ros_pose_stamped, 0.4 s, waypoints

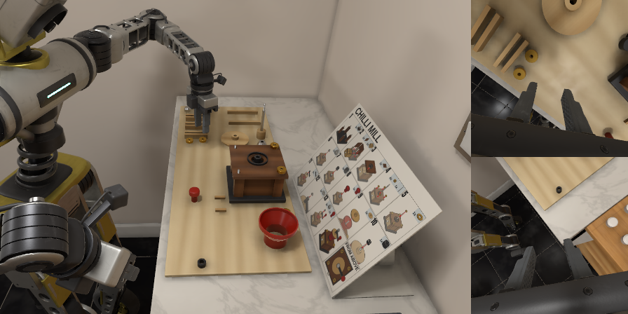R 397 -282 220, 5 50 -86, 100 -9 0, 42. L 310 351 105, 0 0 -100, 77 -64 0, 37. Camera 647 -587 706, -19 79 -58, 96 27 6
right_pose: {position: {x: 0.3974, y: -0.2819, z: 0.2200}, orientation: {x: -0.714, y: -0.650, z: -0.193, w: 0.175}}
right_gripper: {position: 0.0417}
left_pose: {position: {x: 0.3097, y: 0.3510, z: 0.1053}, orientation: {x: 0.905, y: 0.424, z: 0.001, w: 0.000}}
left_gripper: {position: 0.0370}

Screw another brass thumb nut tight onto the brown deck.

right_pose: {position: {x: 0.3979, y: -0.2814, z: 0.2199}, orientation: {x: -0.713, y: -0.651, z: -0.192, w: 0.175}}
left_pose: {position: {x: 0.2664, y: 0.3754, z: 0.0853}, orientation: {x: 0.740, y: 0.672, z: 0.002, w: 0.001}}
